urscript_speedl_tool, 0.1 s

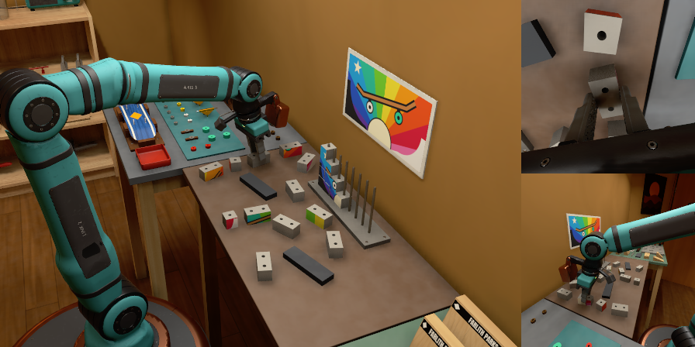R -10 766 1326, 18 98 11, -55 0 84, 29. Camera 801, 0 53 85, 100 0 0

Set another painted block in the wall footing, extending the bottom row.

speedl(in_tool([-0.025, -0.152, -0.130, -0.12, 0.01, -0.56]), a=5)
rq_move(210)
